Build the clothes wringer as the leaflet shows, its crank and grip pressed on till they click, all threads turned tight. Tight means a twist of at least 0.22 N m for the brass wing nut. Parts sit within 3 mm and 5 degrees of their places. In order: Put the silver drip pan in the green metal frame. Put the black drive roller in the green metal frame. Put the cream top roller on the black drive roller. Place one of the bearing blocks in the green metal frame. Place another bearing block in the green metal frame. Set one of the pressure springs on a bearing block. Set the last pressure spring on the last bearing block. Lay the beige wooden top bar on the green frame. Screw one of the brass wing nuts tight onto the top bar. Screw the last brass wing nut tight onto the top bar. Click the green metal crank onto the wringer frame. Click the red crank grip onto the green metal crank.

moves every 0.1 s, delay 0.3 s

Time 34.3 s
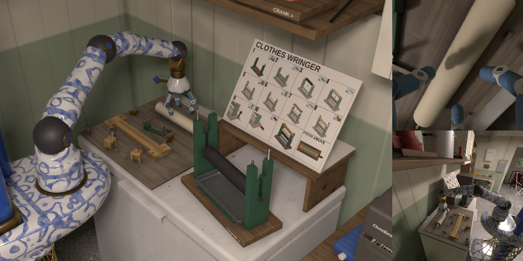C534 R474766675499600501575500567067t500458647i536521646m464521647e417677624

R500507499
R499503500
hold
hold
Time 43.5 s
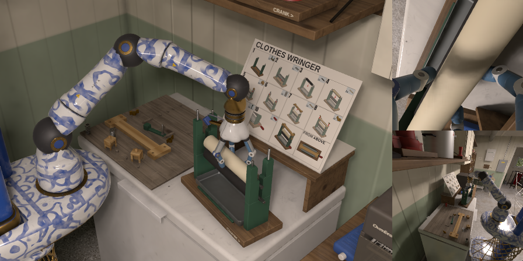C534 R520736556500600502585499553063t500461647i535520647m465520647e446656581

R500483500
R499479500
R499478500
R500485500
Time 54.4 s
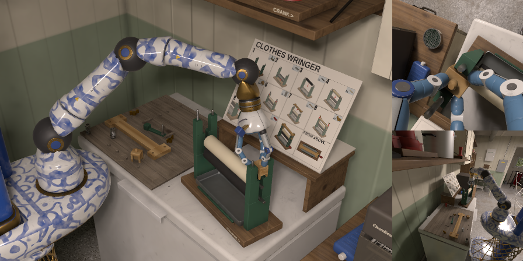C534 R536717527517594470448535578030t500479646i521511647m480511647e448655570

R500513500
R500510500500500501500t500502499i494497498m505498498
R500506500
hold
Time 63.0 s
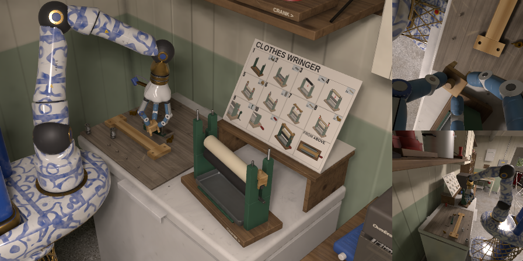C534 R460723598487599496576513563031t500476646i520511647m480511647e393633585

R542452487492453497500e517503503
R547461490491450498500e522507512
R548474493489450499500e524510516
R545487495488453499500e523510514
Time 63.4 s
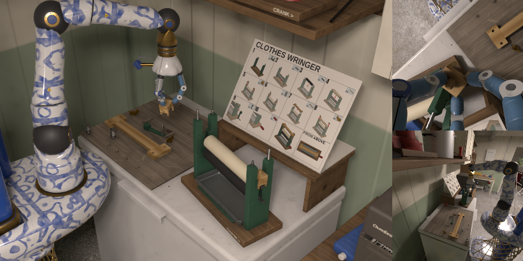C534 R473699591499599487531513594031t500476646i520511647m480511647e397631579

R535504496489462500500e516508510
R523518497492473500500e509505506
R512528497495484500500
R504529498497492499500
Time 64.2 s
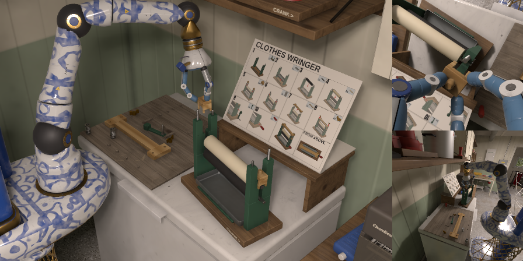C534 R497701587517595473447532579031t500476646i520511647m480511647e407636586

hold
hold
R501504500501499501500
R502510500502499502500
R502517500
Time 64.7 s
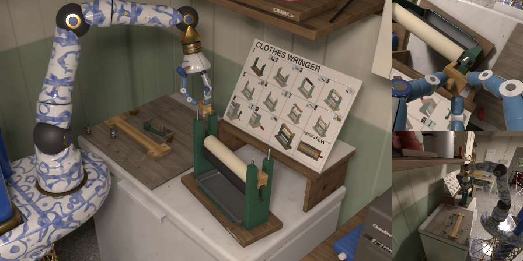C534 R497702587518595473447532579031t500476646i520511647m480511647e407636586

R501522501501500501500
R500523500
R501521499
R501517499
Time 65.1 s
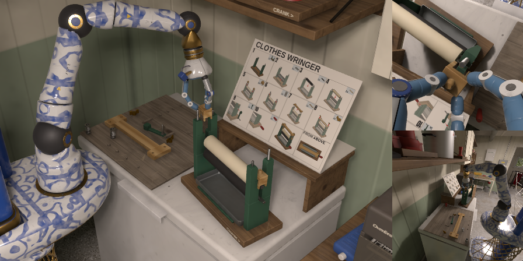C534 R497708587516596475446529579031t500476646i520511647m480511647e409637587

R501514499e502503506
R500514499500500501500m504497498e503504507
R500514499
R500514500
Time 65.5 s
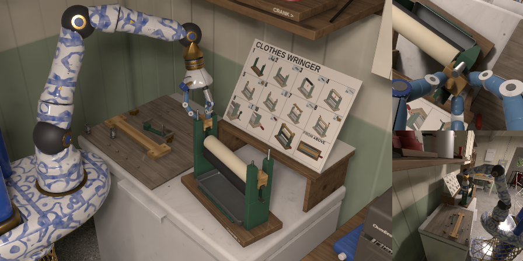C534 R498716587516596476446529579031t500476646i520511647m480511647e410638589

R500513500500500501500
R500512500499500501500
R501511500499499501500
R500507500
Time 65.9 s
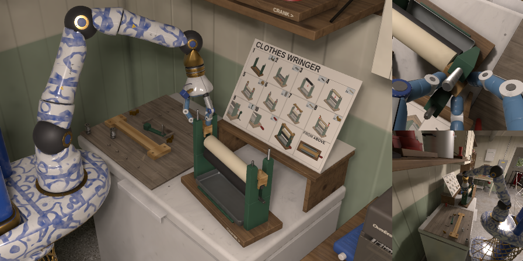C534 R498722587514596475446528579031t500476646i520511647m480511646e412640591

R500502500500500500500
hold
hold
Rt500502499i498499499m502499499
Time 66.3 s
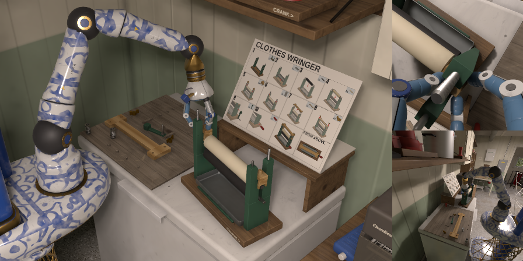C534 R498725587514596474445529578031t500476646i520511647m480511646e413640592

Rt500501500i499500500m500500501
Rt500499500i501501500m499500500
Rt500498500i501501500m498501500
Rt500498500i502501500
hold
Rt500499500
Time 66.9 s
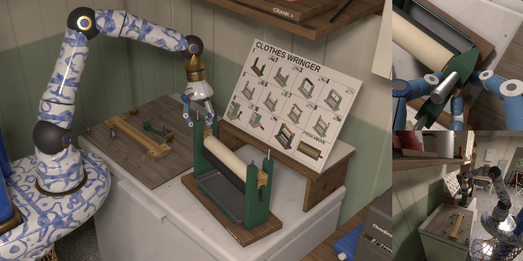C534 R498725587514596474445529578033t500474646i521512647m478511647e413641592

R500499500
R500497500t500499500
R500495500
R500491500t500501500i501501500m499501500
R500486500
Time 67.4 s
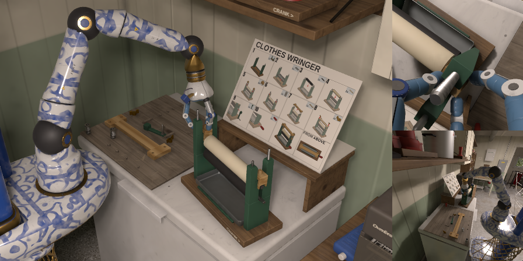C534 R498725587513596474445529578036t500473646i522512647m477512647e413640592

R500481500
R499478500m500501500
R498475502500501500500t500499501
R495474505501503500500e493497497
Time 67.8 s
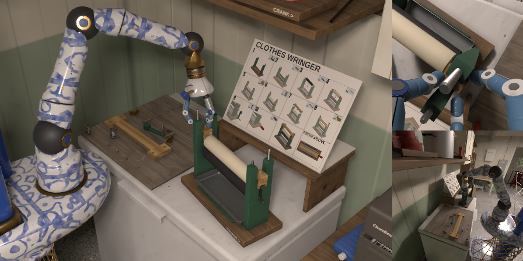C534 R498720587514596474445529578037t500473646i523513647m477512647e412639590

R490477513503506499500e489496499
R481486523504510498500
R472497533506515497500
R463509541508519496500
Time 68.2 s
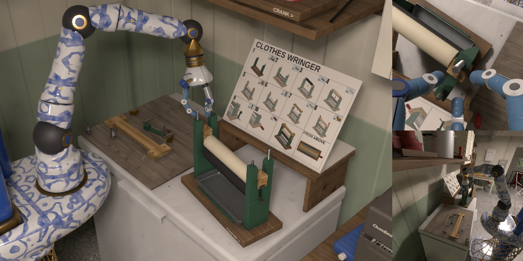C534 R496710588513596475448528580038t500473647i523513647m477513647e408637588

R456517542509521496500
R451522540509521496500e470494495
R448525535509520497500e470494492
R446527531509519498500e473494488
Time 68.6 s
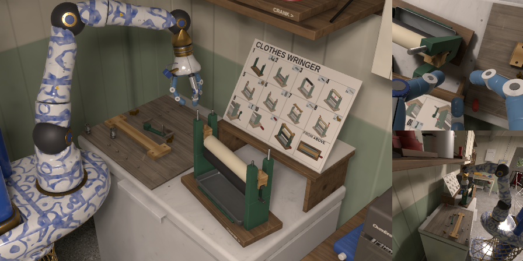C534 R483710603514597481469522592038t500473647i523513647m477513647e398634587

R445527527509519499500e476494486
R444528524508518499500
R444529524508518500500
R444529525508518500500
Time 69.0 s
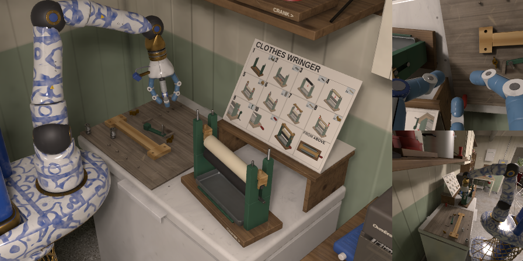C534 R461721617514598489498511599038t500473647i523513647m477513647e386632583

R445528526508517500500e475504503
R445528527507516500500
R445528528507516501500
R445528529508516501500
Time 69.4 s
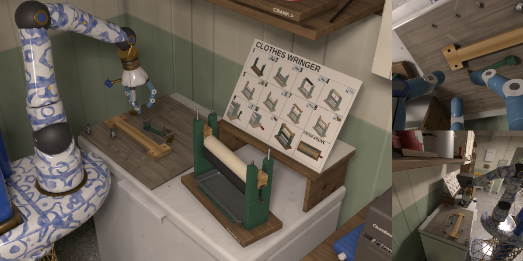C534 R437734627514599496524500597038t500473647i523513647m477513647e376632581

R446528529508516502500
R445529529508517502500e467517514
R446530528508517502500e465520513
R447529527508517502500e467521511
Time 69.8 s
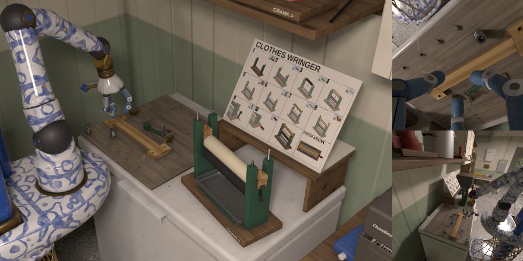C534 R414745639514599502546491588038t500473647i523513647m477513647e364637586

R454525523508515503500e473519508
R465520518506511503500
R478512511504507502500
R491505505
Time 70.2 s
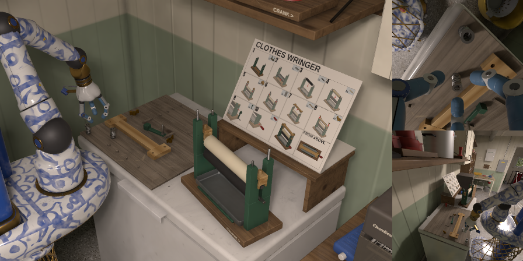C534 R392758650514599509567484573038t500473647i523513647m477513647e349646591

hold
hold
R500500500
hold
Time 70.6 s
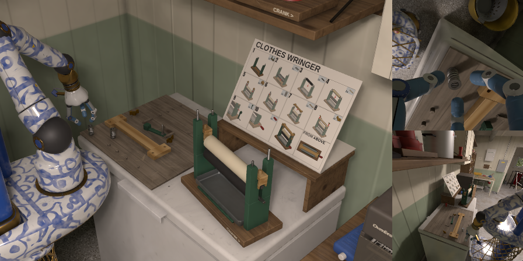C534 R384762654513598512573482566038t500473647i523513647m477513647e346649592

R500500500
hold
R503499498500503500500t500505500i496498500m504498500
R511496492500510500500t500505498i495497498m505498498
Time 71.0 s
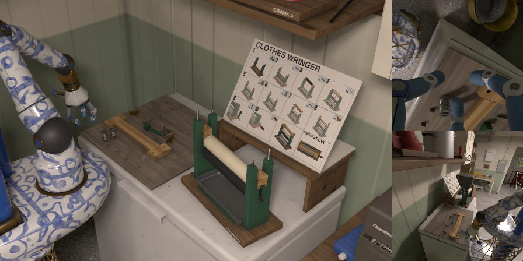C534 R384762654513598512573482566038t500473647i523513647m477513647e346649592

R521495486500518500500t500502500i498499500m501500500
R531496481499526500500t500502499i498499499m501499499
R534499480499529500500t500503499i497498499m503498499
R529501482499526499500t500501500i499500500m499500500
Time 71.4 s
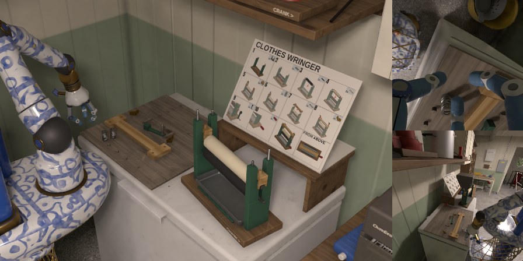C534 R387761652514598511579483559030t500477646i520511646m480512646e346648591

R520502486500519499500t500502499i497498499m503499499
R509502492500510499500t500499501i501501501m499501501e494507504
R503500498t500501500i499499500m501500500e495505502
Rt500501500i498499500m502499500e497502500
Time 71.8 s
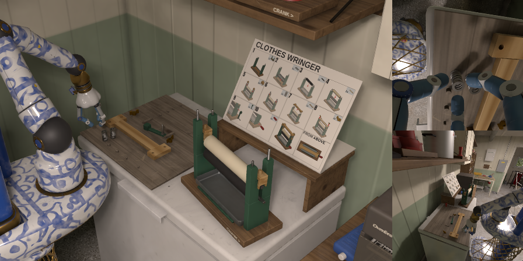C534 R400761644517599504595483525027t500478646i518511646m481511645e346650594

Rt500499501i501501501m499500501
Rm499500501
R500501500
R503508499499499500500
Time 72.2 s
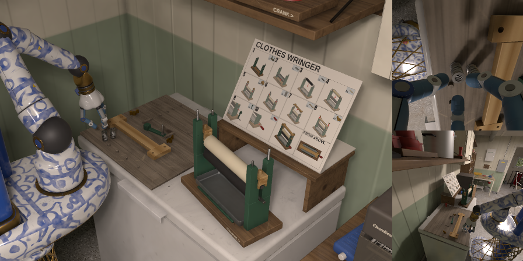C534 R401761643517598503596482520026t500478646i518510646m482511646e345651594

R506517499498499500500
R506520500
R504517500
R502510499500500501500
hold
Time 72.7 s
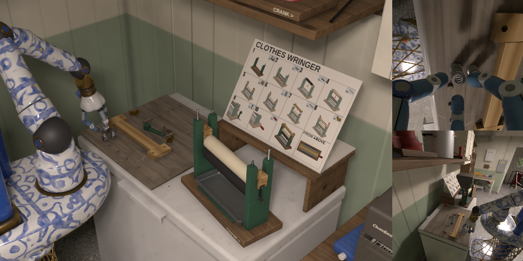C534 R403766643518598501596483521028t500477647i519511647m481511647e346654599

hold
hold
hold
Rt500503500i498499500m501499500
